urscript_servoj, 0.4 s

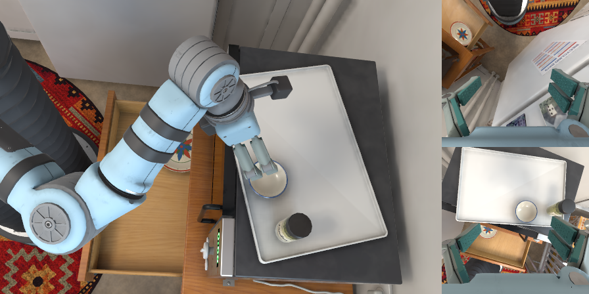R joints 32 80 95 -114 103 26, 374 -565 1219, 34 -26 -91, -45 -89 8, 120. L joints 105 -14 3 4 -107 14, 538 85 1245, 0 0 -100, 0 100 0, 120. Torso joints 459. Camera 129 -647 1784, 32 17 -93, 73 -67 13
servoj([0.5546, 1.3917, 1.6667, -1.9956, 1.8030, 0.4455]) # right
rq_move(0) # right
servoj([1.8264, -0.2397, 0.0514, 0.0631, -1.8697, 0.2513]) # left
rq_move(0) # left
set_torso([0.459])

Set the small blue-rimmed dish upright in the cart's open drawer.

servoj([0.5887, 1.1316, 1.6137, -2.4927, 1.9250, 0.7748]) # right
servoj([1.8364, -0.2399, 0.0271, 0.0648, -1.8572, 0.2504]) # left
